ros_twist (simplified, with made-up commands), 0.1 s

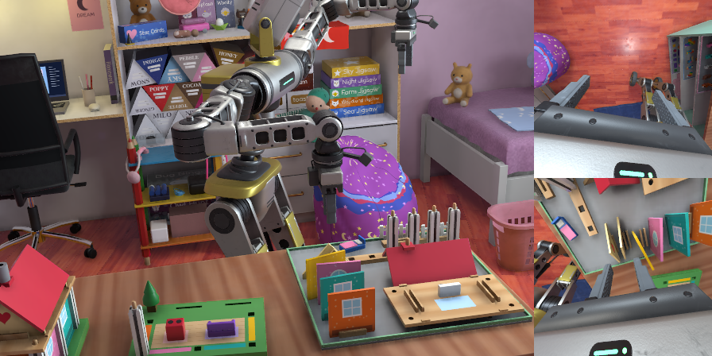R 347 -391 986, 1 1 -100, 43 -90 0, 37. L 363 420 1151, 0 0 -100, 0 -100 0, 110. Base. Camera 751 -1679 1608, -37 86 -36, 93 37 -6

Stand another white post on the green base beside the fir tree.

right_twist: {linear: {x: 0.144, y: 0.202, z: 0.014}, angular: {x: 0.00, y: 0.00, z: 0.00}}
right_gripper: {position: 0.037}
left_twist: {linear: {x: 0.000, y: 0.000, z: 0.000}, angular: {x: 0.00, y: 0.00, z: 0.00}}
left_gripper: {position: 0.110}
cmd_vel: {linear: {x: 0.000, y: 0.000}, angular: {z: 0.00}}
